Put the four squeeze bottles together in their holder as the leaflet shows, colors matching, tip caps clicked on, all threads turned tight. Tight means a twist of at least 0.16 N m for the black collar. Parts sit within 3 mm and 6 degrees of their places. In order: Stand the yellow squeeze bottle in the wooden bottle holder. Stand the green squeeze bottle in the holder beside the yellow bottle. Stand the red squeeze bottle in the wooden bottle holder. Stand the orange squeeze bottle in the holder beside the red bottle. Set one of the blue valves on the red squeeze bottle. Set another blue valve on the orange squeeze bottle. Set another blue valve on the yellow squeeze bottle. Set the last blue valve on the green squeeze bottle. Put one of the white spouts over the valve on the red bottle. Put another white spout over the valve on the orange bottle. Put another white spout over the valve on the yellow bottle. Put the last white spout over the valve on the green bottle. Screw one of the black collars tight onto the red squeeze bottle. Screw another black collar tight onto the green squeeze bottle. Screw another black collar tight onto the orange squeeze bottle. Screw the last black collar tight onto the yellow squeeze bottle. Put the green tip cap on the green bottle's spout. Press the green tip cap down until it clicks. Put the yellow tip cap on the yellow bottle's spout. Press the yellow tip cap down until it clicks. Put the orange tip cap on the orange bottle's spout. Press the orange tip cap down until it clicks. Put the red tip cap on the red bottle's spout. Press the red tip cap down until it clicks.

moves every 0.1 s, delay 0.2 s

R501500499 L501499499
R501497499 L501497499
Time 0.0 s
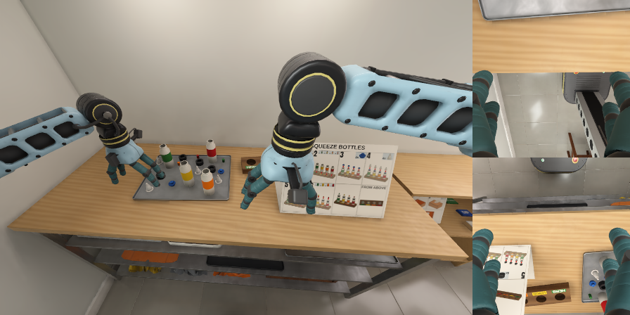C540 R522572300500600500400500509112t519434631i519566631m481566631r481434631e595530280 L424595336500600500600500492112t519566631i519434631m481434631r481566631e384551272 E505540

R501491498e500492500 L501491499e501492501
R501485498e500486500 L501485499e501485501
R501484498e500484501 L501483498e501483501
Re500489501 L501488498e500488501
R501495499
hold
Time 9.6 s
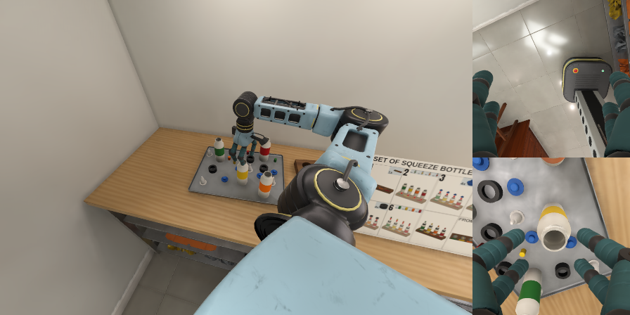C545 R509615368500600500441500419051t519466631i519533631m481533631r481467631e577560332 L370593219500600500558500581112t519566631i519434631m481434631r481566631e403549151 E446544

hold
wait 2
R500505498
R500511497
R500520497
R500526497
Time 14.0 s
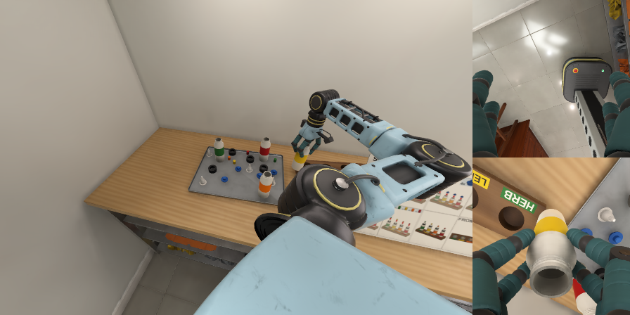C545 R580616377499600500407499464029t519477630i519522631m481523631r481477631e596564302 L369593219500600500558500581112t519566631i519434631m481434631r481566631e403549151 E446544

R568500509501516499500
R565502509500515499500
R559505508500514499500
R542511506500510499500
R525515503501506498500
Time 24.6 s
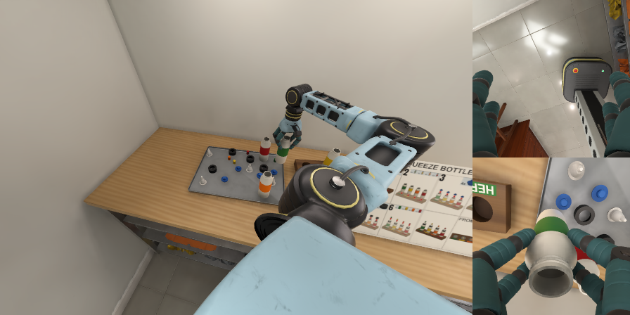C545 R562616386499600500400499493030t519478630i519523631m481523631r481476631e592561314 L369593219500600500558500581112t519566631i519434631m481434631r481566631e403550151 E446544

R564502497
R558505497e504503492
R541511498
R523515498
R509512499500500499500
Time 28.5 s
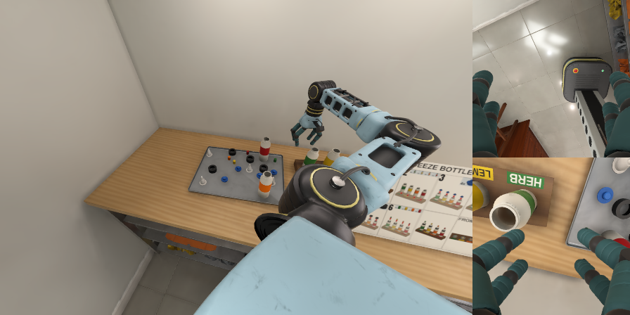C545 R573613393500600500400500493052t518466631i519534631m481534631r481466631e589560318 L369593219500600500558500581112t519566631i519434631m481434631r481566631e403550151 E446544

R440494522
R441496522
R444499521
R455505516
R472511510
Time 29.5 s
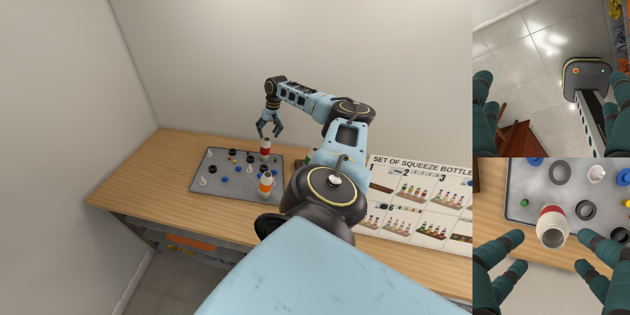C545 R540615406500600500400500493052t518466631i519534631m481534631r481466631e572558336 L370593219500600500558500581112t519566631i519434631m481434631r481566631e403550151 E446544

R500505499
R499511498
R499520497
R499527497
R500531498
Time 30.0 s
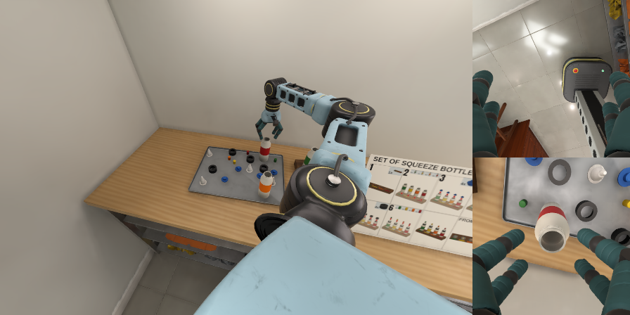C545 R540618406500600500400500493052t518466631i519534631m481534631r481466631e572558336 L370593219500600500558500581112t519566631i519434631m481434631r481566631e403550151 E446544

R500531499
R501526499
R501519498
R501510498
hold
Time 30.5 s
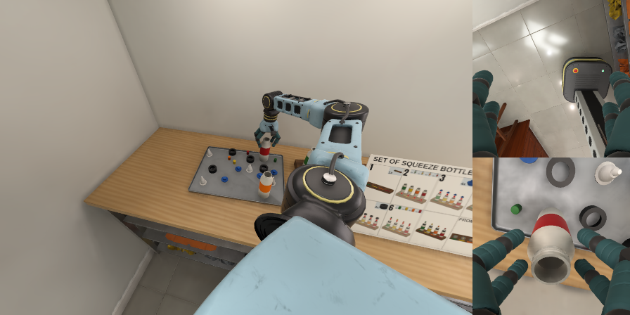C545 R540631406500600500400500493052t518466631i519534631m481534631r481466631e570559337 L370593219500600500558500581112t519566631i519434631m481434631r481566631e403550151 E446544

R500501499
hold
hold
hold
Rt500505500i500495500m500495500r500505500
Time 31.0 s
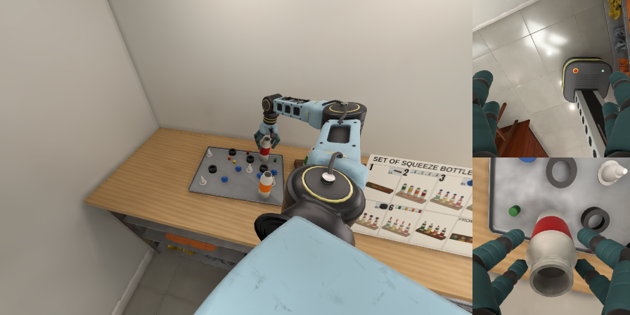C545 R540632406500600500400500493052t518466631i519534631m481534631r481466631e570559338 L370593219500600500558500581112t519566631i519434631m481434631r481566631e403550151 E446544

hold
hold
Rt500504500i500495500m500496500r500505500
Rt500504500i500495500m500495500r500505500
Rt500504500
Rt500504500i500496500m500496500r500505500
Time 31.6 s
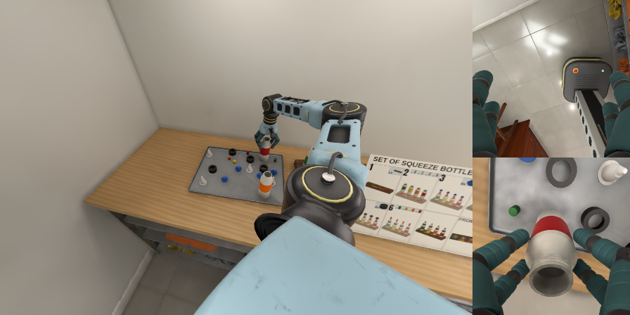C545 R540632406500600500400500493040t518472631i519528631m481528631r481471631e570559338 L370593219500600500558500581112t519566631i519434631m481434631r481566631e403550151 E446544

Rt500504500i500495500m500496500r500504500
Rt500499500i500500501m500501500r500505500
R500498499t500502500i500496499m500496499r500504499
R501491499t500506498i500489497m500489497r500510497
R503483498t500509498i500485496m500485496r500513496
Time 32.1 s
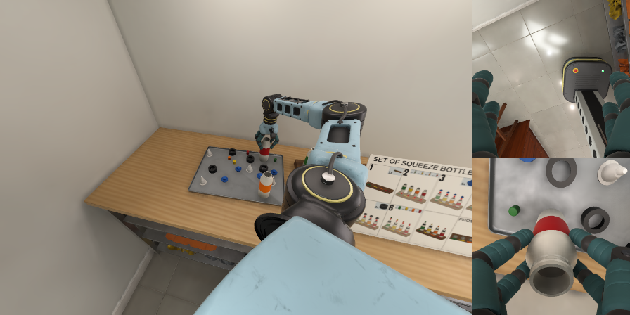C545 R540632406500600500400500493035t518474631i519526632m481526631r481476631e570559338 L370593219500600500558500581112t519566631i519434631m481434631r481566631e403550151 E446544

R513474498t500507498i500489497m500489497r500511497
R525468497
R541470497e517500487
R552476496500499500500t500507498i500488496m500488497r500512496e519502485 Le499501501
R559484496t500508498i500487496m500487496r500514496e518503485
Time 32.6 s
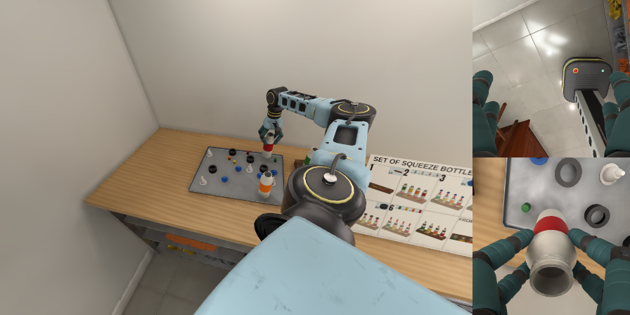C545 R547622406500600500400500493031t519476630i519524631m481524631r481477631e574558334 L370593219500600500558500581112t519566631i519434631m481434631r481566631e403550151 E446544

R562489496t500509497i500485495m500485495r500516495
R563492495
R563492496500499500500r500515495
R563492495t500509498
R562492495500499499500
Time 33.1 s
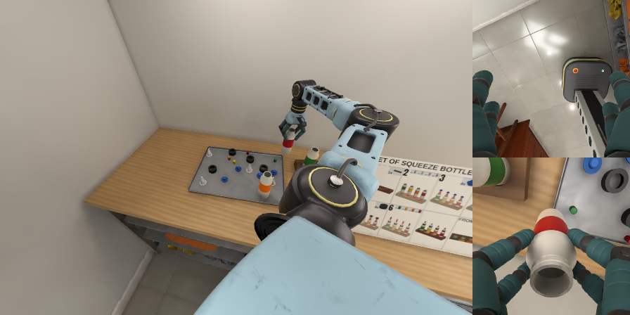C545 R572617404499600500400499492030t519477630i519523631m481523630r481477631e581558328 L369593219500600500558500581112t519566631i519434631m481434631r481566631e403550151 E446544

R559493496
R554494496
R543495497
R530496497
R516498498
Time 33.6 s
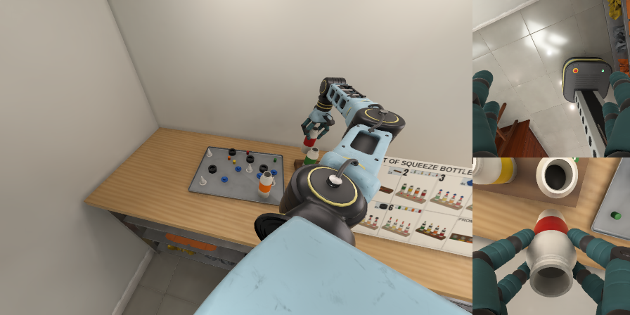C545 R596615403499600500400499491030t519477630i519523631m481523630r481477630e581558328 L369593219500600500558500581112t519566631i519434631m481434631r481566631e403550151 E446544

R507499499
hold
R501499499
hold
hold
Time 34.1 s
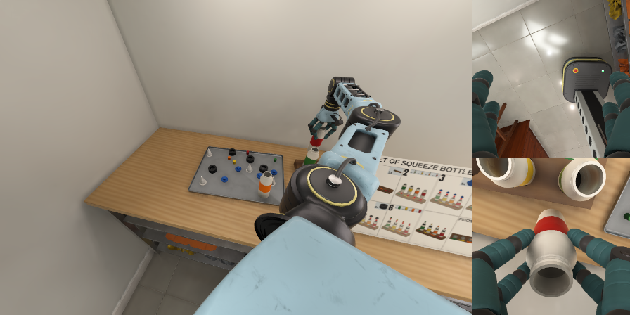C545 R600614403500600500400500491030t519477630i519523631m481523630r481477630e580558329 L369593219500600500558500581112t519566631i519434631m481434631r481566631e403550151 E446544

B497498500
B487493500
B473487500
B460480500
B452476500
B448473501
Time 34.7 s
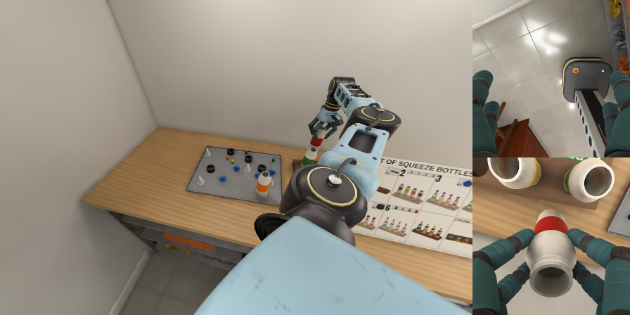C545 R602614402501600500400501491030t519477630i519523631m481523630r481477630e586558327 L371594219501600500559500581112t519566631i519434631m481434631r481566631e409550149 E446544

B449474501
R496499501500499500500 B454477500
B464482500
B477488500
hold
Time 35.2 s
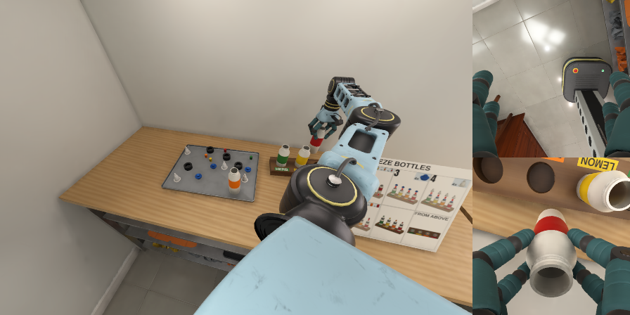C545 R600615403500600500400500490030t519477630i519523631m481523630r481477630e580558329 L369593219500600500558500581112t519566631i519434631m481434631r481566631e403550151 E446544

hold
hold
hold
hold
hold
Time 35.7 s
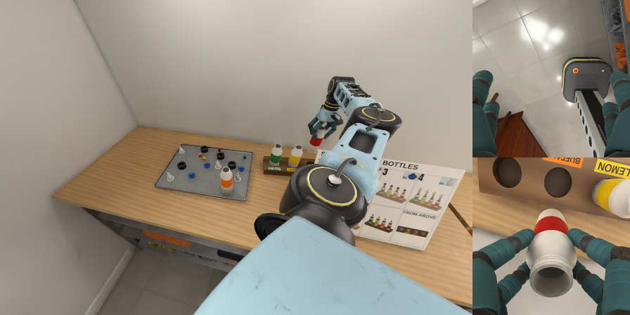C545 R600614403500600500401500490030t519477630i519523631m481523630r481477630e581558329 L369594219500600500558500581112t519566631i519434631m481434631r481566631e404550151 E446544

hold
hold
hold
R504498494500501500500
R512499489500503500500
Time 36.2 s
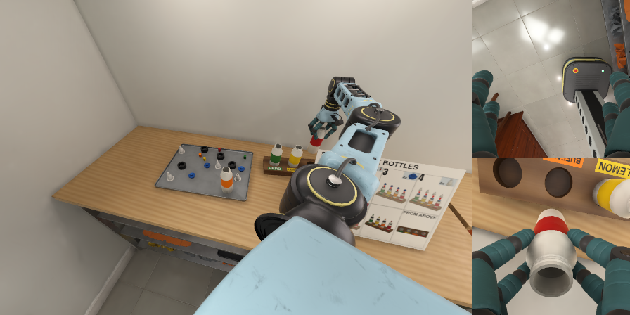C545 R600614403500600500401500490030t519477630i519523631m481523630r481477630e580558329 L369593219500600500558500581112t519566631i519434631m481434631r481566631e403550151 E446544

R523500480500505500500
R530501474500507500500
R537502467500508500500
R540503464500509500500
R539506465500509500500
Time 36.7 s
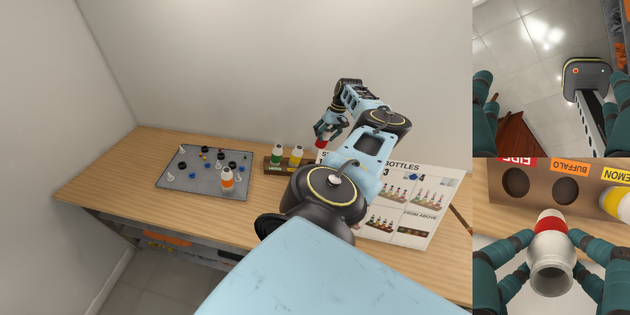C545 R608615397500600500400500496030t519477630i519523631m481523630r481477630e586558322 L369593219500600500558500581112t519566631i519434631m481434631r481566631e403550151 E446544

R535509470500508500500
R524513479
R513515488
R505511495500501500500
hold
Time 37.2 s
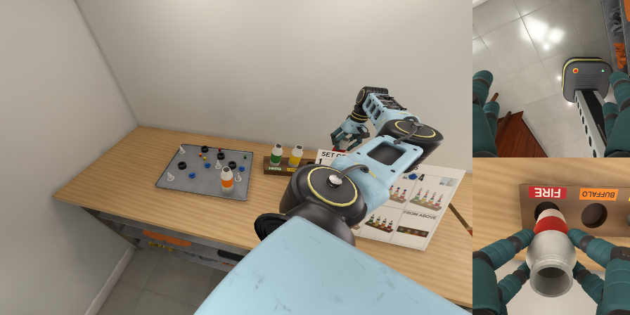C545 R622619385500600500400500507030t519477630i519523631m481523630r481477630e591559315 L369593219500600500558500581112t519566631i519434631m481434631r481566631e403550152 E446544

hold
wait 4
R500499498
hold
hold
hold
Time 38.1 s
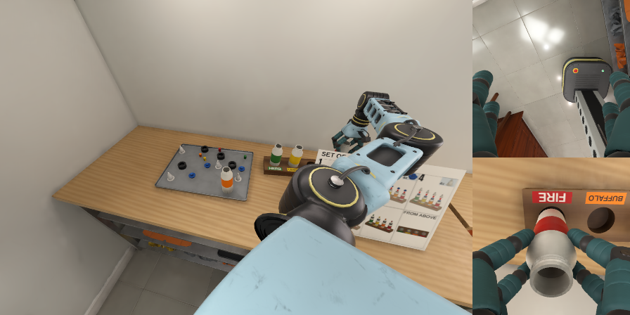C545 R622621384500600500400500507030t519477630i519523631m481523630r481477630e591560314 L369593219500600500558500581112t519566631i519434631m481434631r481566631e403550151 E446544

R499503499
R499508500
R499512500
R500513500
R500515499
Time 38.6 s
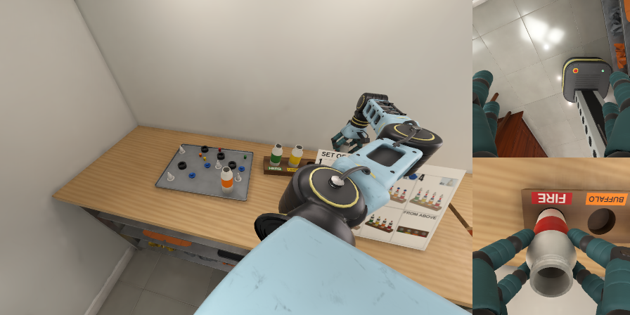C545 R622623384500600500400500507030t519477630i519523631m481523630r481477630e591561315 L369593219500600500558500581112t519566631i519434631m481434631r481566631e403550151 E446544

R500517498
R500516498
R500514499
R500508499
hold
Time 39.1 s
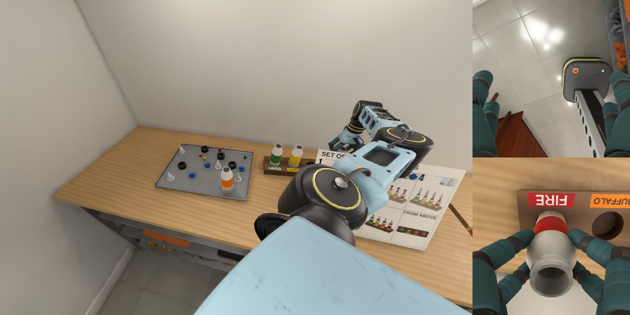C545 R622630384500600500400500507030t519477630i519523631m481523630r481477630e590564316 L369593219500600500558500581112t519566631i519434631m481434631r481566631e403550151 E446544

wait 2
Rt500504499i501493498m501492498r501508498
Rt500501500i500499500m500500499r500501500
Rt500498500i500502500m500502500r500498500
R501498499t500496500i500504500m500504500r500496500
R500490499t500491500i500509500m500508500r500491500
R499479499t500490500i500510500m500509500r500490500
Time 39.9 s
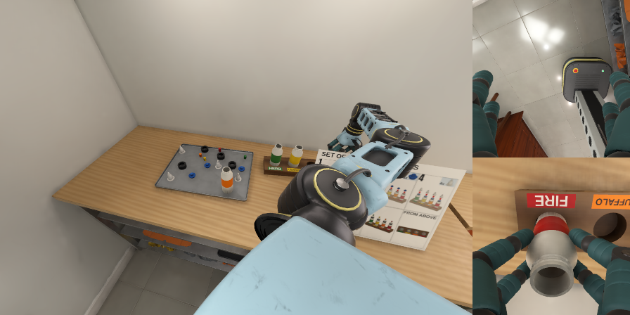C545 R622631384500600500400500507035t519474630i519526631m481526630r481475631e590564316 L369593219500600500558500581112t519566631i519434631m481434631r481566631e403550151 E446544

R494464499t500494500i500506500m500506500r500493500
R485454500
R468456503t500500501m500501501r500499500
R451465505
R438477505
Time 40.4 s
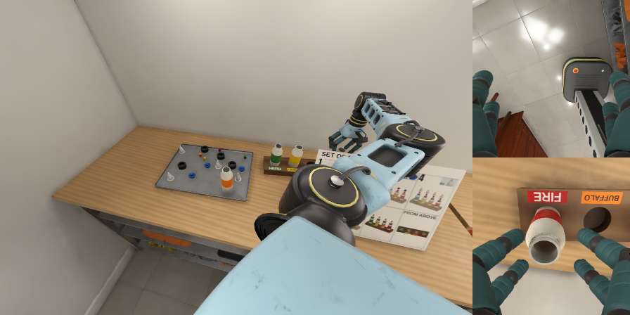C545 R617617385500600500400500507051t519466631i519534631m481533630r481466631e592559313 L369593219500600500558500581112t519566631i519434631m481434631r481566631e403550152 E446544

R432485504
R429491499
R429494495
R429496489500500501500
R430497485e501503499
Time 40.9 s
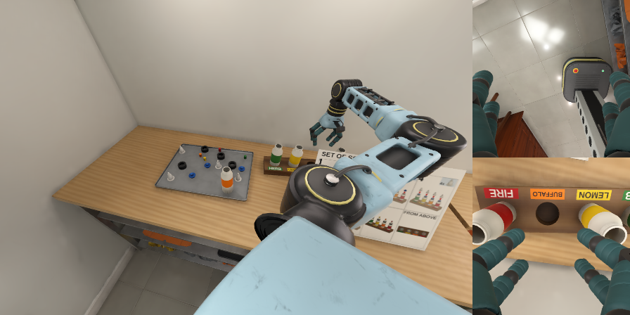C545 R590611387501600500400501507051t519466631i519534631m481534631r481466631e594556310 L369593219500600500558500581112t519566631i519434631m481434631r481566631e403550151 E446544

R431498481
R431499479
R432499477
R432500475
R432500474
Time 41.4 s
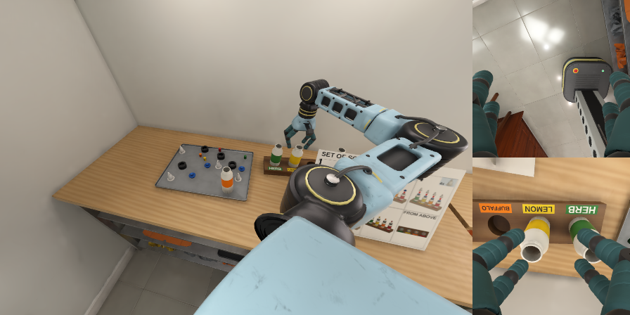C545 R561610380501600501400501508051t519466631i519534631m481534631r481466631e594556311 L369593219500600500558500581112t519566631i519434631m481434631r481566631e403550152 E446544

R433500474e490503519
R433500474
R433499474
R433500474
R433500474
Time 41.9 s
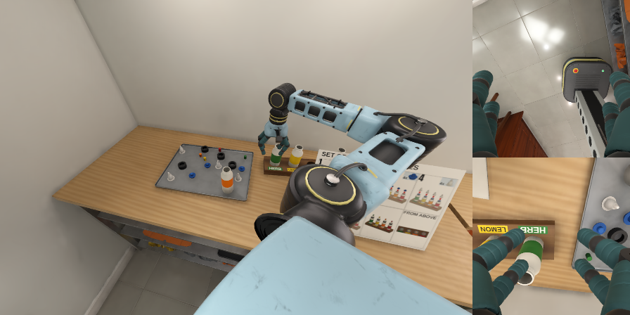C545 R533610370501600501400501507051t519466631i519534631m481534631r481466631e589556318 L369593219500600500558500581112t519566631i519434631m481434631r481566631e403550151 E446544

R433500474
R433500474
R436502475
R441505476
R458511482
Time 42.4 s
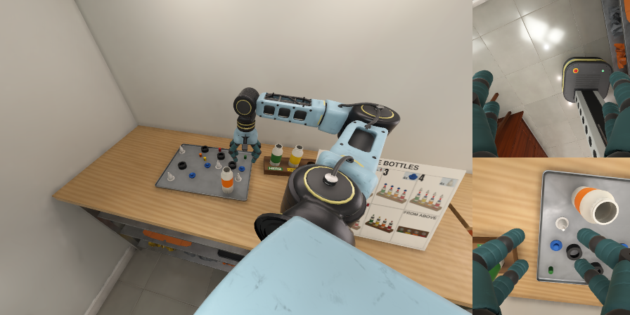C545 R505611360501600500400501507051t519466631i519534631m481534631r481466631e576556333 L370593219500600500558500581112t519566631i519434631m481434631r481566631e403550151 E446544

R475515489
R490513494
hold
hold
hold
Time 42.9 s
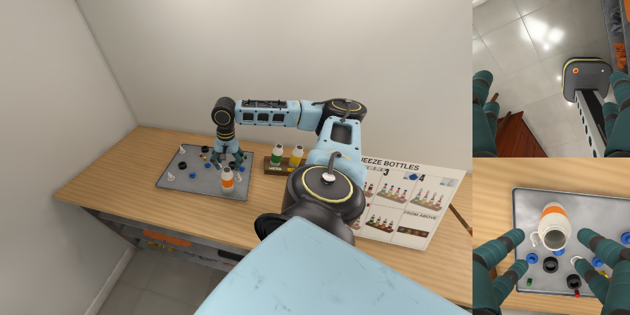C545 R493615355500600500400500507051t519466631i519534631m481534631r481466631e568557339 L370593219500600500558500581112t519566631i519434631m481434631r481566631e404550151 E446544

hold
hold
hold
R501500500
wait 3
R500505500
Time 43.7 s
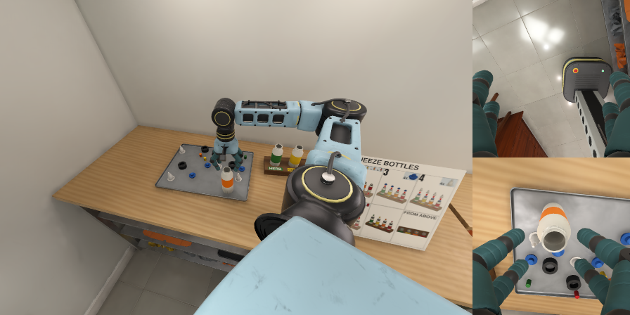C545 R493616356500600500400500507051t519466631i519534631m481534631r481466631e568557339 L370593219500600500558500581112t519566631i519434631m481434631r481566631e403550151 E446544

R499511501
R498520501
R498526501
R499531500
R500531499
R501526499
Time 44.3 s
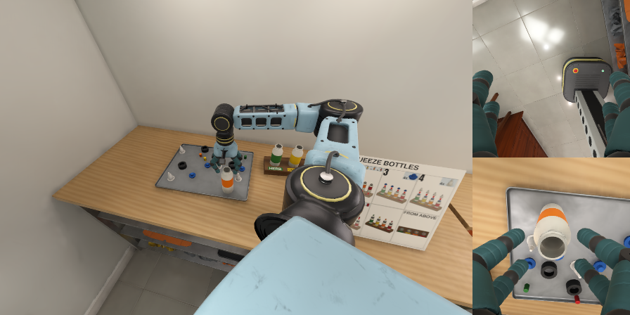C545 R492623356500600500400500507051t519466631i519534631m481534631r481466631e566558340 L370593219500600500558500581112t519566631i519434631m481434631r481566631e403550151 E446544

R501519499
R501510499
R501504499
hold
hold
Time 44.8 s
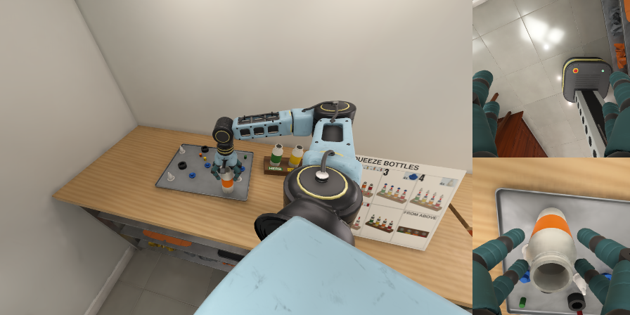C545 R492632356500600500400500507051t519466631i519534631m481534631r481466631e565559340 L370593219500600500558500581112t519566631i519434631m481434631r481566631e403550151 E446544

Rt500505500i500495500m500495500r500505500
hold
Rt500505500i500495500m500495500
Rt500506500i500495500m500495500r500505500
Rt500506500i500495500m500495500r500505500
Rt500506500i500495500m500495500
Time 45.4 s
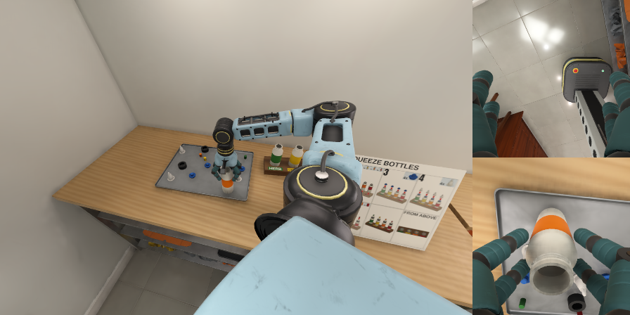C545 R492632356500600500400500507042t519471631i519529631m481529631r481471631e565559340 L370593219500600500558500581112t519566631i519434631m481434631r481566631e403550151 E446544

Rt500506500i500495500m500494500r500505500
Rt500501500i500500499m500499500r500505500
Ri500500499
R501498499t500505498i500495499m500494498r500503499
R501491499t500509498i500488498m500487497r500508498
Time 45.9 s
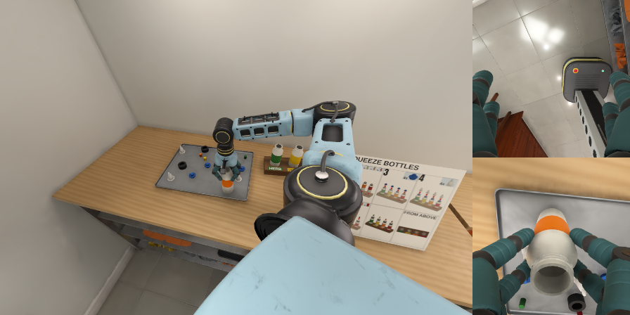C545 R492632356500600500400500507034t519476632i519526631m481526632r481476631e565559340 L370593219500600500558500581112t519566631i519434631m481434631r481566631e403550151 E446544

R504482500t500510497i500485497m500485496r500510497
R517474504i500487497
R532470509r500510497
R546469513i500487497m500487496r500511497e536494476
R554469515t499510497i500486496m500485495r500513496e538496471
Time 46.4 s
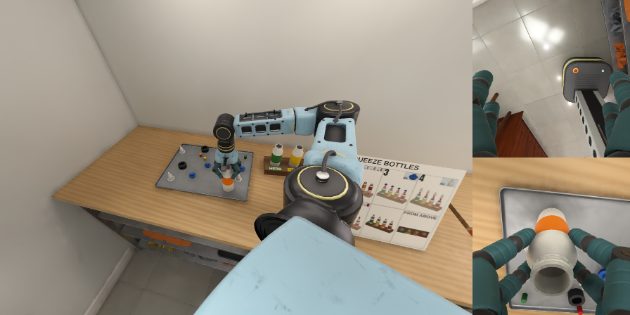C545 R495626357500600500400500507031t519478631i519524631m481524631r481477631e570557337 L370593219500600500558500581112t519566631i519434631m481434631r481566631e404550151 E446544

R558471515t499512496i500484495m500483494r500514495e538499467
R559471516i500483495r500515495
R560472516
R560472516
R560471516
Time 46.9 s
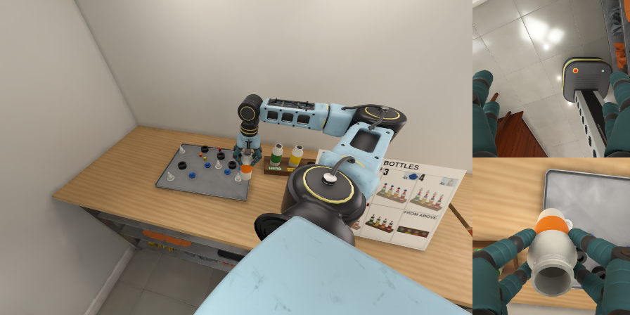C545 R517613364499600500400499507030t519478631i519524631m481524631r481478630e585556324 L370593219500600500558500581112t519566631i519434631m481434631r481566631e403550151 E446544

R560471516
R560471516e513503479
R559472516
R559472517
R560472517e506486486
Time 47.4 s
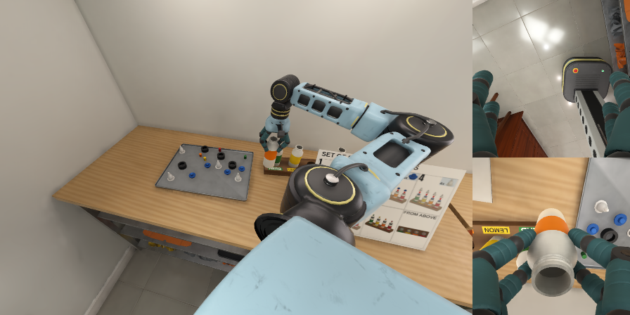C545 R542601371499600500400499507030t519478631i519524631m481524631r481478630e593556312 L369593219500600500558500581112t519566631i519434631m481434631r481566631e403550151 E446544

R560471516e504475488
R559471516e502474491
R559471516e499473495
R560474517
R561485517
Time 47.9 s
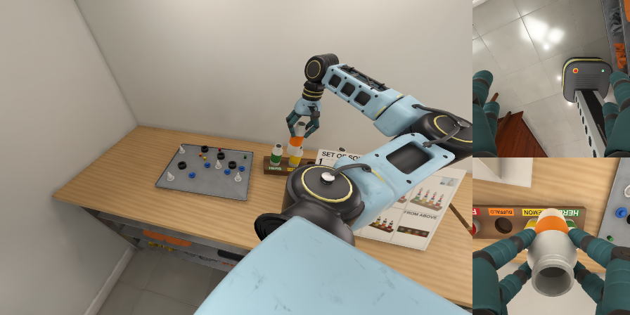C545 R567589378499600500400499507030t519478631i519524631m481524631r481478630e594549308 L369593219500600500558500581112t519566631i519434631m481434631r481566631e403550151 E446544

R560501517
R552523514
R541542511
R528556507
R519562505
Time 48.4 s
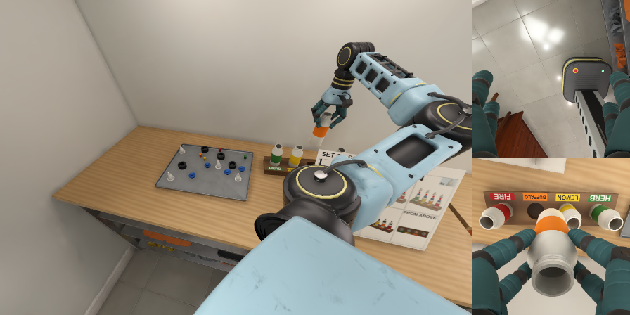C545 R591589385499600500400499507030t519478631i519524631m481524631r481478630e593547310 L369593219500600500558500581112t519566631i519434631m481434631r481566631e403550151 E446544

R511562502
R507558501
R503547500
R502534499
R500518498
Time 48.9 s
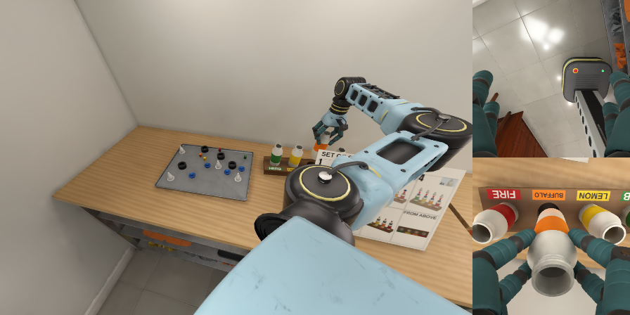C545 R598614387500600500400500507030t519478631i519524631m481523631r481478630e593553311 L369593219500600500558500581112t519566631i519434631m481434631r481566631e403550151 E446544

R500508498
hold
hold
hold
R502503499
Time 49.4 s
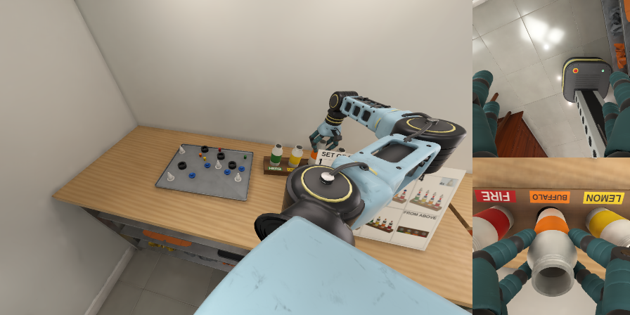C545 R598621387500600500400500507030t519478631i519524631m481523631r481478630e593554311 L369593219500600500558500581112t519566631i519434631m481434631r481566631e403550151 E446544

R504507499
R504511499
R502513499
R500515499
R500517499
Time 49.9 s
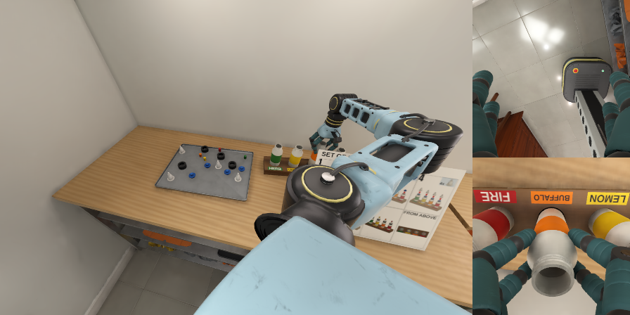C545 R599624387500600500400500507030t519478631i519524631m481523631r481478630e593555312 L369593219500600500558500581112t519566631i519434631m481434631r481566631e403550151 E446544

R500516499
R501513499
R501508499
hold
hold
